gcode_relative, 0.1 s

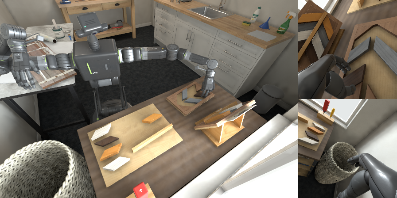R 327 -300 315, 0 0 -100, 100 0 0, 96, tips 15 -12 123, 21 106 124, 4 106 125, -13 107 122, -28 104 102. L 399 725 49, -14 6 -99, -92 37 15, 40, tips 16 -19 124, 24 -74 125, 6 -74 125, -10 -42 56, -22 -42 51. Base. Camera 1029 107 794, -65 20 -73, 26 96 3

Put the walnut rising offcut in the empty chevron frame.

T2 G91 G1 X4.0 Y-15.8 Z9.4 A0.2 B-0.2 C1.0 S46.6
T2 M100 (ring) 0.0 0.3 2.3
T2 M100 (little) 0.0 0.1 1.6
